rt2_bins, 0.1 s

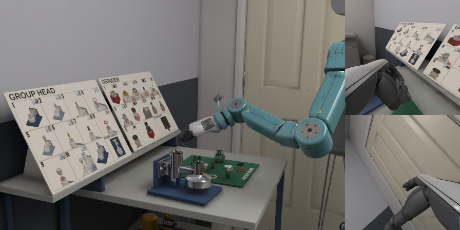R 311 -464 362, 94 33 -1, 32 -89 32, 96, tips 15 -12 123, 21 106 124, 4 106 125. L 510 484 142, 76 -7 -64, -8 -100 0, 2, tips 18 -34 106, 19 -57 108, 6 -45 64. Base. Camera -304 1555 485, 62 -76 -19, -78 -63 1

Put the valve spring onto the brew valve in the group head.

0 128 128 128 128 128 128 0 128 128 128 128 128 128 128 128 128 121 144 134 129 129 136 255 128 128 128 128 128 128 128 128 128 128 128 128
